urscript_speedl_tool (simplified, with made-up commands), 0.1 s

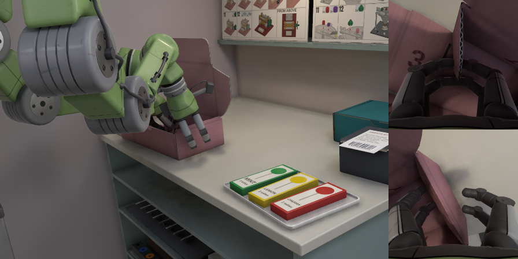R -29 356 1066, 27 94 19, 17 15 -97, 68, tips 18 -61 147, 18 23 131, -18 24 131, -18 -45 146. L -132 388 1241, 25 94 25, 87 -10 -49, 0, tips 19 9 131, 18 -5 132, -18 -3 127, -18 8 127. Base. Camera 1273, -3 29 96, 99 12 0

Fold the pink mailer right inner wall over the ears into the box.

right: speedl(in_tool([0.018, -0.005, 0.025, 0.06, 0.23, -0.31]), a=5)
right: rq_move(127)
right: set_thumb([0.000, 0.000, 0.000])
right: set_index([0.000, -0.015, 0.000])
right: set_middle([0.000, -0.015, -0.001])
right: set_ring([0.000, 0.000, 0.000])
left: speedl(in_tool([0.000, 0.000, 0.000, 0.00, 0.00, 0.00]), a=5)
left: rq_move(255)
left: set_thumb([0.000, 0.000, 0.000])
left: set_index([0.000, 0.000, 0.000])
left: set_middle([0.000, 0.000, 0.000])
left: set_ring([0.000, 0.000, 0.000])
set_base([0.000, 0.000, 0.00])
